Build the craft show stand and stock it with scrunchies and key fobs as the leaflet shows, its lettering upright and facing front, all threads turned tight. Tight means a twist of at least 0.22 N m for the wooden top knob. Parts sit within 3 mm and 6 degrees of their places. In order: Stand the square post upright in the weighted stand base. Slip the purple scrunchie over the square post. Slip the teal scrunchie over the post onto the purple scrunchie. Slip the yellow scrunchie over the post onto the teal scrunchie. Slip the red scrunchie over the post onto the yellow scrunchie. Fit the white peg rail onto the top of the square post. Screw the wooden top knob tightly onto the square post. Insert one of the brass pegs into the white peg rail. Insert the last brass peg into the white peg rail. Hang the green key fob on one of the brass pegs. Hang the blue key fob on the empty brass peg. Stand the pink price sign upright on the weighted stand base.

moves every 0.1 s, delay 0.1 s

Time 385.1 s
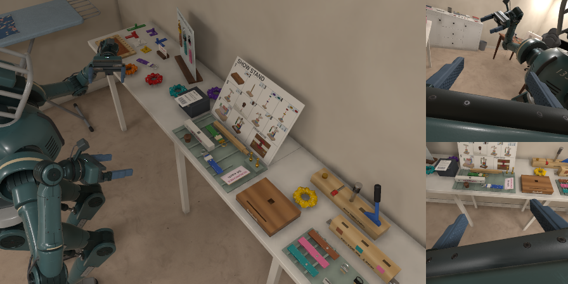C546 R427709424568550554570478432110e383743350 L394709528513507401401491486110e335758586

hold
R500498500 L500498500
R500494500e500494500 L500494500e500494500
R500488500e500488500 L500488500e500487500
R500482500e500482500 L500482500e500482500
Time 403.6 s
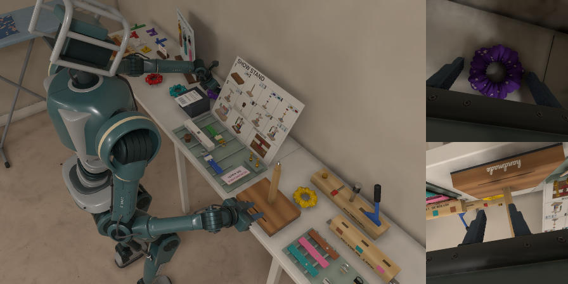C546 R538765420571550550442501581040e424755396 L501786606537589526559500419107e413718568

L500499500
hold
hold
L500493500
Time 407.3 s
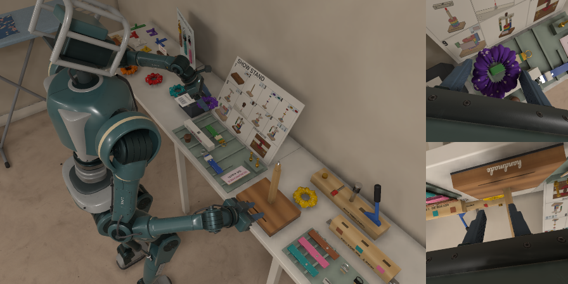C546 R538765420571550550442501581040e425756396 L493750544549587496492500400083e398713578

B500492500
B500487500
R500501499 B500482501
B500477501
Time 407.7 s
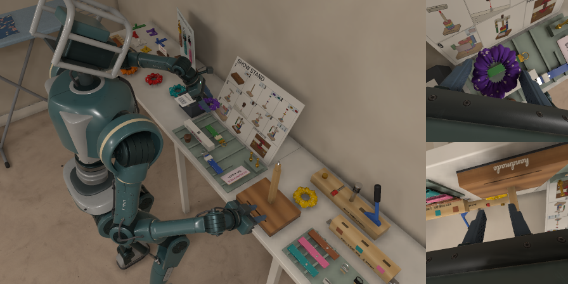C546 R541765416571550550442501581040e428756392 L495750540550587496492500400083e401713573

B500473501
B500469501
B500467501
B500465501
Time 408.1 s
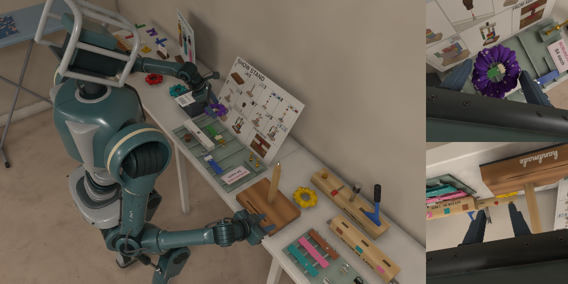C546 R549765405571550551441501581040e436756381 L503750529550587496492500400083e409713562

B500465501
B500465501
B500466501
B500467501
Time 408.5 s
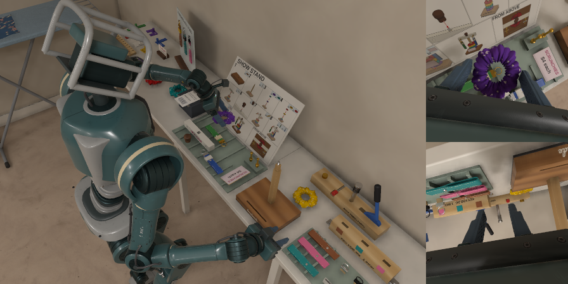C546 R558765393570550551441501581040e445756369 L512750517549587496493500400083e417713550

B501470501
B501474501
B500477501
B500482501
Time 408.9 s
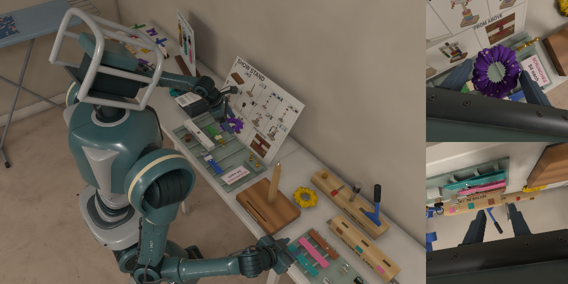C546 R566765384570550551441501581040e452756359 L519750507549587497493500400083e424713540

B500487501
B500493500
hold
hold
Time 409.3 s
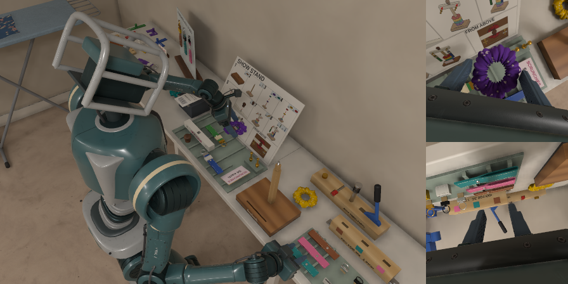C546 R568765381570550551441501581040e454756356 L521750504549587497493500400083e426713537

hold
hold
hold
R500498500 L505490490499502500500
R500497500 L510478479498505501500
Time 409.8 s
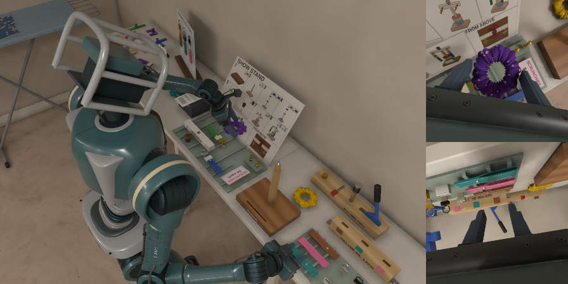C546 R567765381570550551441501581040e454756356 L521748503549587495492499400083e427712537

R501498500 L515469469498508501500
L519465463498510501500
L521463459498512500500
L521464456498512500500
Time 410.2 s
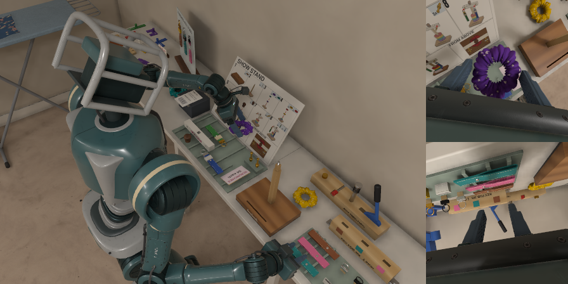C546 R568764381570550551441501581040e455756356 L528735489547587487480496402083e442707532

L521468455499512501500
L523470454500513501500
L524473453501513500500
L524477451501513500500
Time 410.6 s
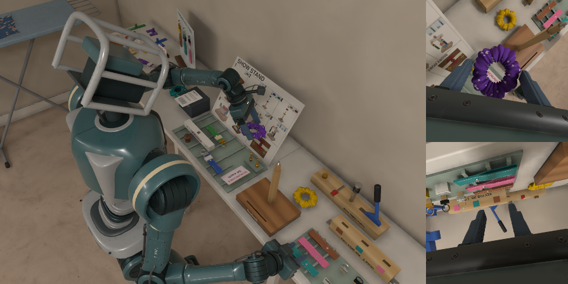C546 R568764381570550551441501581040e455756356 L539720466542587476459495409083e460698521

L524482450502513500500
L525487450503513500500
L526494451503512500500
L523502455503510499500
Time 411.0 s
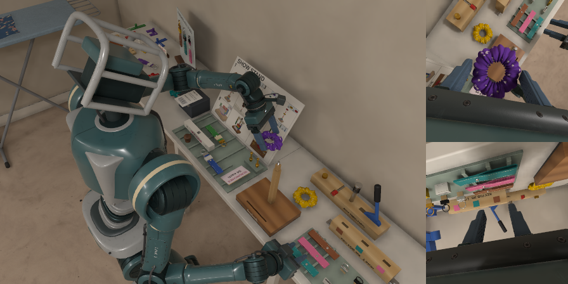C546 R568764381570550551441501581040e455756356 L549714447537589472443497418083e474690502

L514513473502506499500
L505521491
L501515501
L500505501
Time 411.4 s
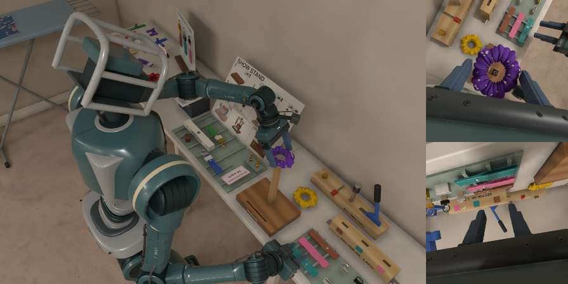C546 R568764381570550551441501581040e455756356 L554720437535589471437499422083e477691495

hold
hold
hold
hold
L500500501500501500500
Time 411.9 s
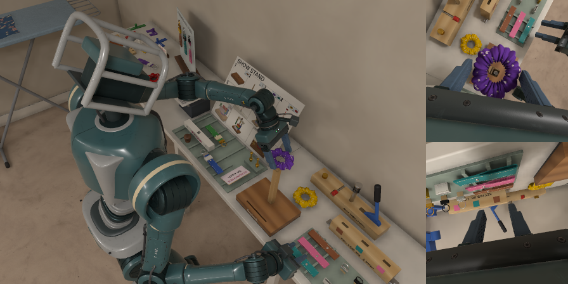C546 R568764381570550551441501581040e455756356 L554721437535589471437500422083e476691495

hold
hold
hold
L499509500
